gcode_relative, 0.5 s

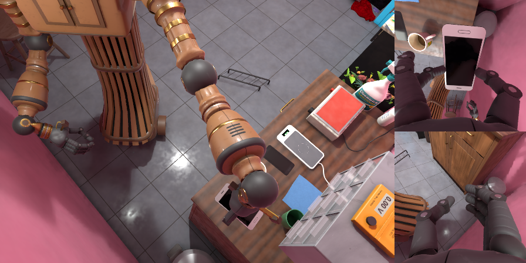R 415 -30 799, 5 83 -55, 95 12 28, 21, tips 0 -20 145, 23 18 147, 0 18 147, -23 18 147. L 685 526 1079, -1 1 -100, 78 -63 -1, 54, tips 0 37 134, 23 -88 140, 0 -35 136, -23 -89 139. Camera 801 362 1873, -39 5 -92, -2 100 6

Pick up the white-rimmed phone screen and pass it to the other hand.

T1 G91 G1 X-0.1 Y0.2 Z15.5 A0.0 B0.0 C0.0 S20.6
T2 G91 G1 X0.2 Y-0.9 Z15.6 A0.0 B0.0 C0.0 S38.8
